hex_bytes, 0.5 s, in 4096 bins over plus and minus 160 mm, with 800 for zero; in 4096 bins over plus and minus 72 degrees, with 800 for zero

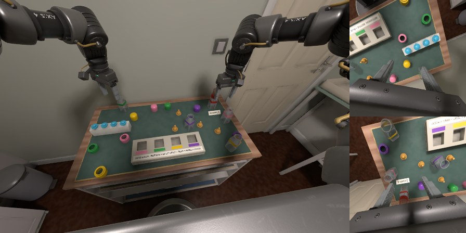R 254 383 483, 0 100 0, -98 0 -19, 72. L -309 352 456, -4 100 -7, -89 0 46, 72. Base. Camera 637, 0 75 67, 100 0 0

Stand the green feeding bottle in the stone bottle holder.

762453BDA7FC7F978458765EA799FB7288A6DBE587800800800
